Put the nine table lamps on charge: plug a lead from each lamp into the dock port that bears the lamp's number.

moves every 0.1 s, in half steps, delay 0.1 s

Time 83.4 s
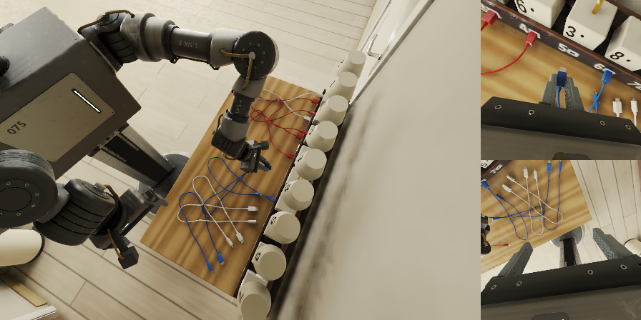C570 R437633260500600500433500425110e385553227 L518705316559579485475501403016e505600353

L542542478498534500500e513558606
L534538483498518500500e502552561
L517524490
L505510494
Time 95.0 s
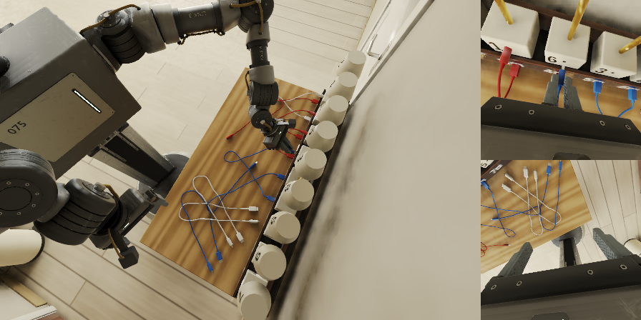C570 R437633260500600500433500425110e385553227 L541701333558577471456500410011e504610407

L511500495
L511498495
L509498495
L511498495
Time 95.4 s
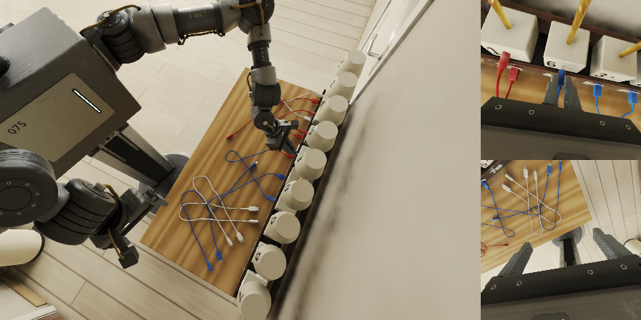C570 R437633260500600500433500425110e385553227 L542701332557577471456500410011e504610406

L513498493
L515498491
L517500492
L519500492
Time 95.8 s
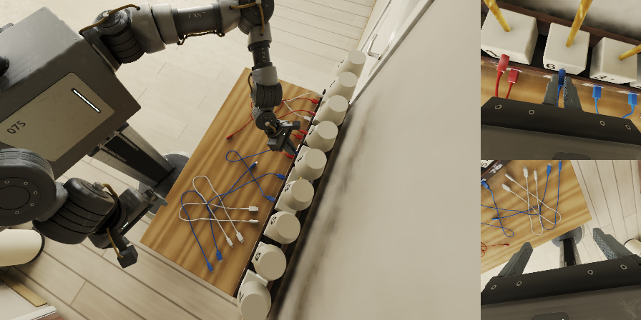C570 R436633260500600500433500425110e385553227 L544701332557577472456500410011e504610405

L519500492
L517500492
hold
hold
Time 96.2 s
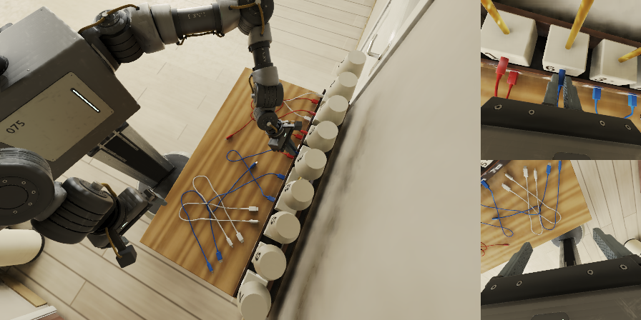C570 R436633260500600500433500425110e385553227 L544701331556578472456500410011e504610404

hold
L509500495
L502500498498498498515
L500500500498500498511
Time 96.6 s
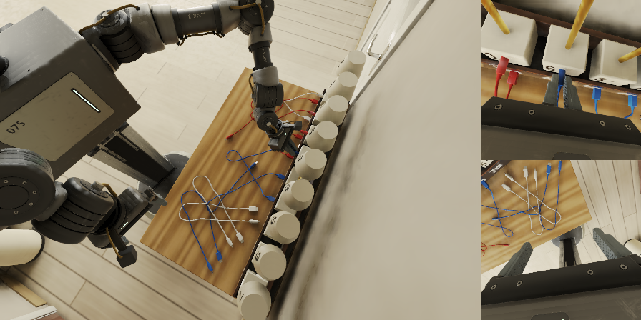C570 R436633260500600500433500425110e385553227 L544701331557577472456500410011e504610404

hold
hold
R498498502 L496496504
L485484509
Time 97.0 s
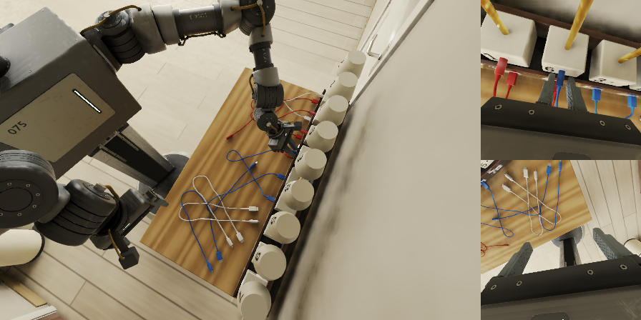C570 R437633260500600500433500425110e385553227 L544701331557577471456500410022e504611405

L470470515500506500500
L454460521500522500500
L441458524500540500500
L435466524500554500500
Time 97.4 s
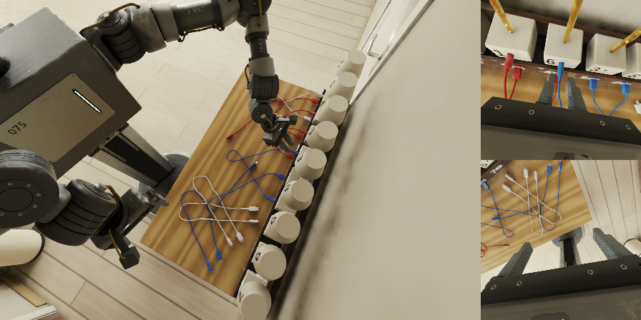C570 R437633260500600500433500425110e385553228 L538695334554577466448500415022e502609412

L437474522498560500500
L439484524498562500500
L437490526498562500503
L435494528500562500500
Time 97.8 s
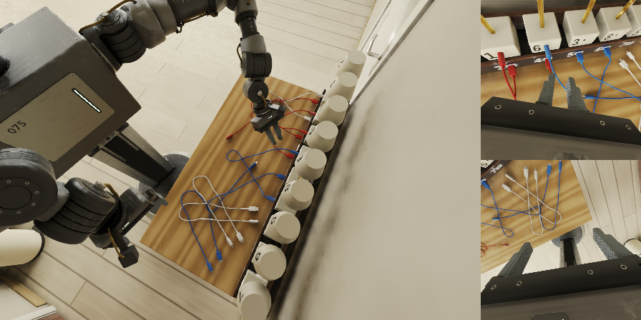C570 R437633260500600500433500425110e385553228 L525691339537577448419500442022e493608430

L433498529500562500500
R498500500 L432500531500562500500
L430504533500562502500
L432506533500562502500
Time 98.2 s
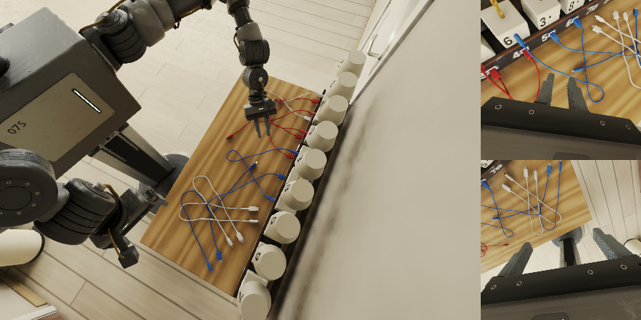C570 R437633260500600500433500425110e385553227 L512690345514577437402501480025e485609441

L434510534500562502500
L436510534500560500500
L438512534500560500500
L440516534500562502500
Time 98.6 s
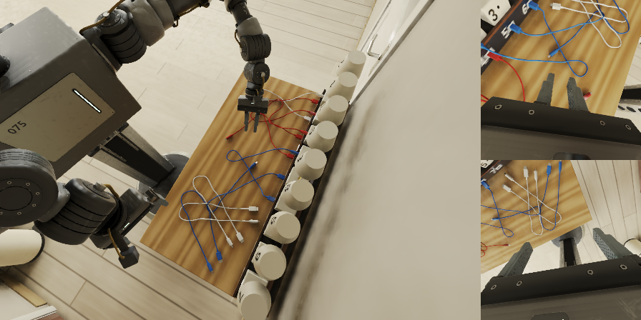C570 R437633260500600500433500425110e385553227 L499692352487577437402501521025e481609444

L444520533500560502500
L449524531502562500500
L455528528502560500500
L461536524502558500500
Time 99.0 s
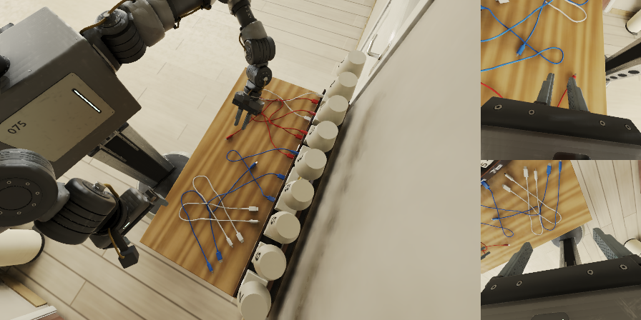C570 R437633260500600500433500425110e385553227 L489696358462577448419501559025e484609441

L468544521500554502500e544504440
L478548514500538500500e540504446
L489546509500520500500e526506460
L493532505502508500500e512506477
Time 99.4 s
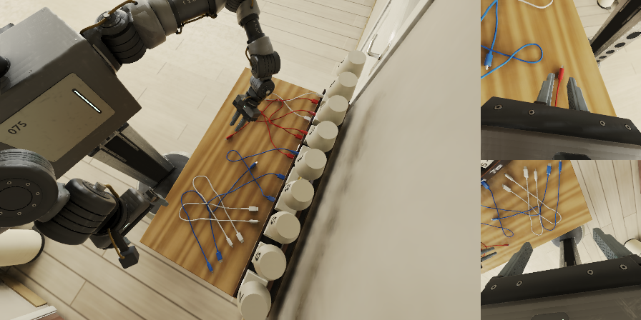C570 R437633260500600500433500425110e385553228 L483704361448576462441500581025e492610431

Le503506492
L500502500
hold
hold
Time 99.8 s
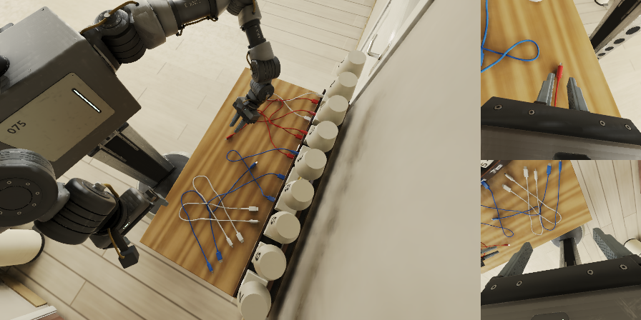C570 R437633260500600500433500425110e385553227 L482707362447576463443500582025e494611428

L483512488500496498500
L470526479500492498500
L470538479
L481540486
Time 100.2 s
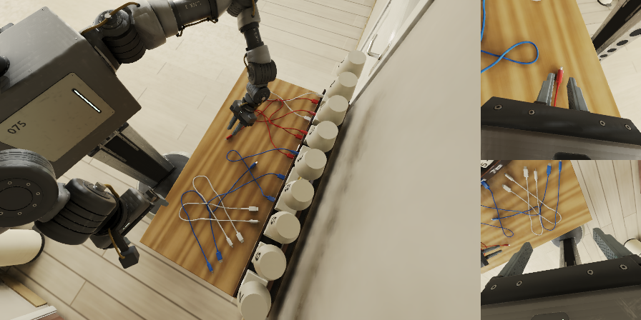C570 R437633260500600500433500425110e385553227 L479711359448577462441500581025e494612428

L491538493
L496530498
L498518500
L500510500
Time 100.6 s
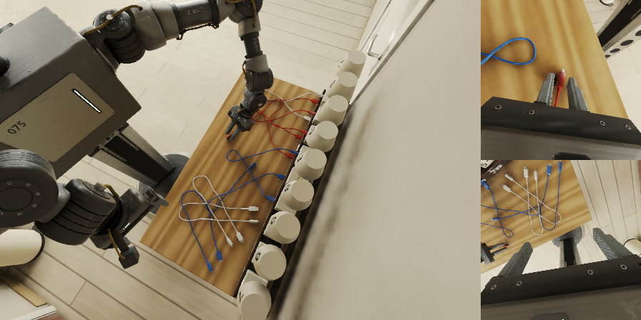C570 R437633260500600500433500425110e385553227 L477718358449577462440500580025e496616424

hold
hold
hold
L500500500500500500475
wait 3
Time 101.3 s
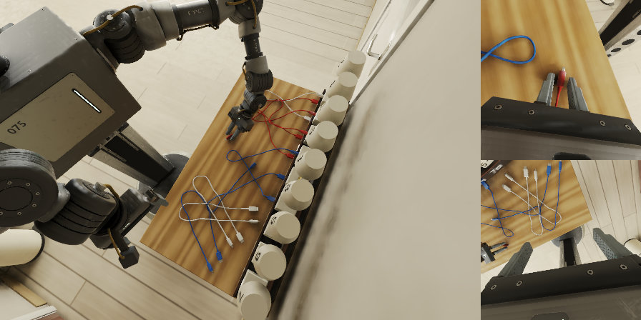C570 R437633260500600500433500425110e385553227 L477719358449577462440500580025e496616424

hold
hold
hold
hold
hold
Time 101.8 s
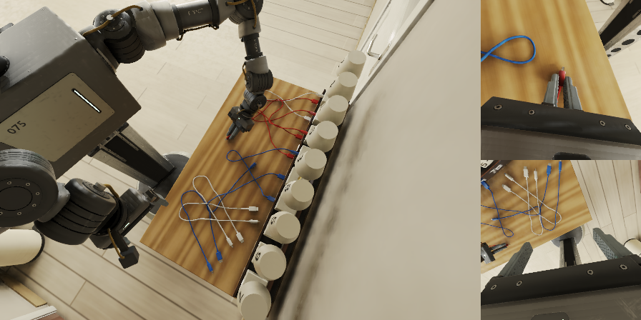C570 R437633260500600500433500425110e385553227 L477719358449577462440500580011e496616424

hold
hold
hold
L498498500
L498498502
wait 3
L500478498
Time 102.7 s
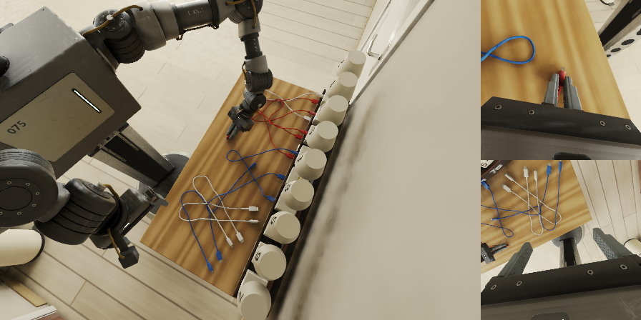C570 R437633260500600500433500425110e385553227 L477718358449577462440500580010e496616424

L503454494500496500500
L512430485500480500500
L519420476500464500500
L527428469500450500500
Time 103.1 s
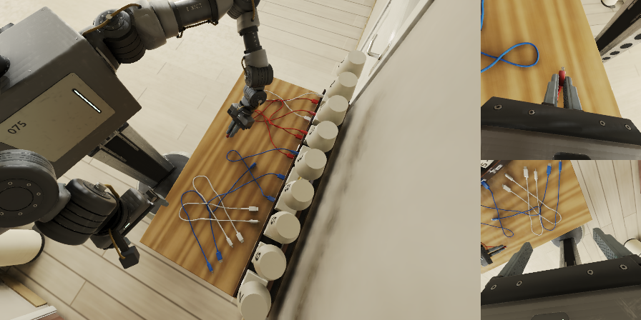C570 R437633260500600500433500425110e385553227 L478711357451577459436500577010e493613429

L532444461498444500500
L539458454498440502500
L543466450498440502500
L548474447500440500500
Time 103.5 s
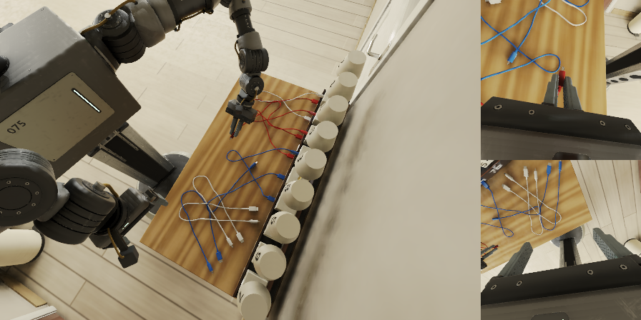C570 R437633260500600500433500425110e385553227 L484699350469577444413500549010e487610438

L548480445500438500500
L550484445498440500500
L552488443498440498500e523502470
L554490443500440498500e533498455
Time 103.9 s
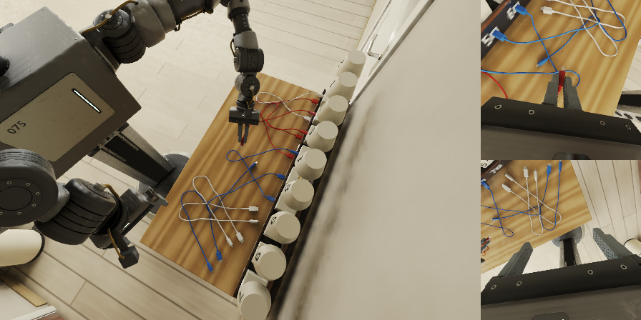C570 R437633260500600500433500425110e385553227 L494695339494577436400500510010e487610437

L556492443500440498500
L556496445500438500500
L554500447500440500500
L553502449500438500500
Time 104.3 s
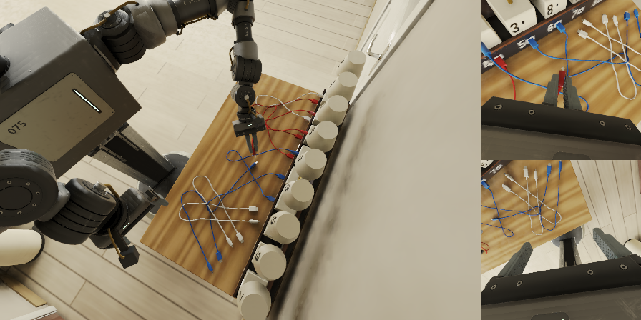C570 R437633260500600500433500425110e385553227 L505693328520577439405500469011e494610427

L553504453500438500500
L553508457502438498500
L552512461502440498500
L552516463502442498500e532494363
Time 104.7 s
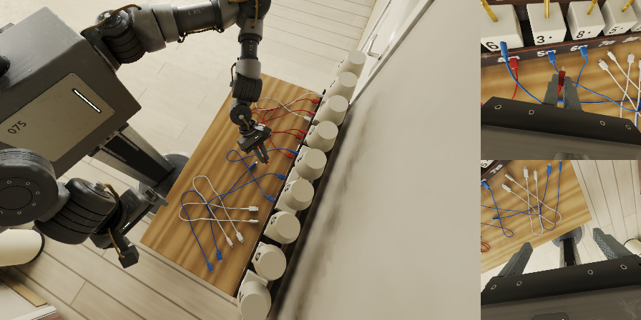C570 R437633260500600500433500425110e385553228 L516694319543577452426499433011e503611409

L549524469502448498500e523496368
L545528474502462498500
L538528480502478500500
L523520490
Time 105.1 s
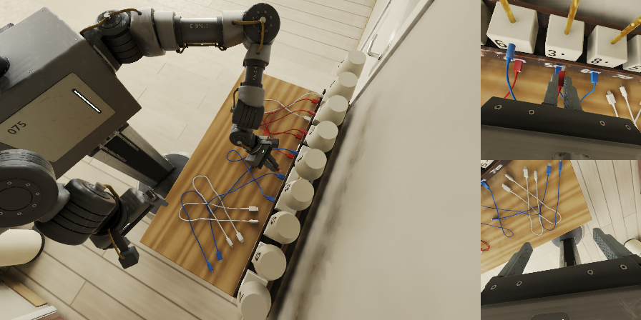C570 R437633260500600500433500425110e385553228 L525698313557576469452500412011e508611386

L510508497500498500500
hold
hold
R498500498 L498500500
